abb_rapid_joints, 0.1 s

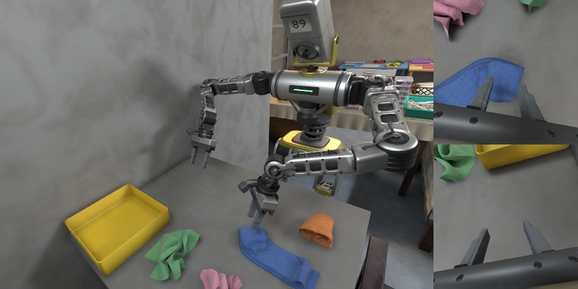R joints 65 78 -85 123 51 -56 53, 436 -311 135, 50 4 -87, 7 -100 0, 60. L joints 75 24 -95 86 66 -60 26, 517 37 86, 28 -20 -94, -66 -75 -3, 42. Torso joints 447. Base. Camera 943 330 637, -63 -63 -45, -68 73 -8
T_ROB_R: MoveAbsJ [65.4,77.6,-85.4,122.8,50.6,-56.0,52.7], vmax, fine, tool0;
T_ROB_R: g_MoveTo 59.7;
T_ROB_L: MoveAbsJ [75.0,23.8,-95.3,86.0,66.3,-60.4,26.3], vmax, fine, tool0;
T_ROB_L: g_MoveTo 42.3;
Set_torso [446.9];
Set_base [0.0,0.0,0.0];

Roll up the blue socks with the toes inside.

T_ROB_L: MoveAbsJ [75.5,21.0,-98.7,89.4,57.2,-63.8,34.2], vmax, fine, tool0;
